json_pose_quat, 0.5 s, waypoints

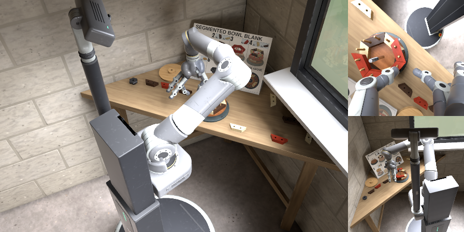R 436 249 124, -13 -15 -98, -92 39 6, 35, tips 0 -30 176, 30 119 162, 0 28 178, -30 118 162. Base. Camera -348 -732 1355, 37 55 -75, 79 -61 -6
{"arm": {"position": [0.436, 0.249, 0.124], "rotation": [0.095, 0.553, -0.827, 0.028], "gripper": 0.035, "thumb": [0.000, -0.030, 0.176], "index": [0.030, 0.119, 0.162], "middle": [0.000, 0.028, 0.178], "ring": [-0.030, 0.118, 0.162]}, "base": [0.000, 0.000, 0.000]}

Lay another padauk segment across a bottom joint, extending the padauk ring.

{"arm": {"position": [0.431, 0.302, 0.124], "rotation": [0.052, 0.329, -0.943, -0.016], "gripper": 0.036, "thumb": [0.000, -0.031, 0.176], "index": [0.030, 0.124, 0.158], "ring": [-0.030, 0.125, 0.157]}}
